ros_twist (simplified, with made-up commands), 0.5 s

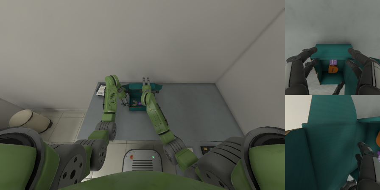R 629 -29 169, 85 2 -53, -53 -2 -85, 126, tips 18 -74 146, 18 74 147, -18 74 147, -18 -73 147. L 543 134 93, 3 -27 -96, 100 3 3, 79, tips 19 48 147, 18 -48 147, -18 -48 147, -18 48 147. Base. Head 0 55. Camera 102 0 798, 57 0 -82, 0 -100 0

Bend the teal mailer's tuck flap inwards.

right_twist: {linear: {x: -0.008, y: -0.057, z: 0.055}, angular: {x: -0.02, y: 0.78, z: -0.02}}
right_gripper: {position: 0.126}
right_thumb: {thumb_x: 0.002, thumb_y: -0.001, thumb_z: 0.000}
right_index: {index_x: 0.000, index_y: 0.000, index_z: 0.000}
right_middle: {middle_x: 0.000, middle_y: 0.000, middle_z: 0.000}
right_ring: {ring_x: 0.000, ring_y: -0.002, ring_z: -0.001}
left_twist: {linear: {x: 0.001, y: 0.001, z: 0.001}, angular: {x: 0.00, y: 0.00, z: 0.00}}
left_gripper: {position: 0.080}
left_thumb: {thumb_x: 0.000, thumb_y: 0.000, thumb_z: 0.000}
left_index: {index_x: 0.000, index_y: 0.000, index_z: 0.000}
left_middle: {middle_x: 0.000, middle_y: 0.000, middle_z: 0.000}
left_ring: {ring_x: 0.000, ring_y: 0.000, ring_z: 0.000}
cmd_vel: {linear: {x: 0.000, y: 0.000}, angular: {z: 0.000}}
head: {pan: 0.00, tilt: 0.00}
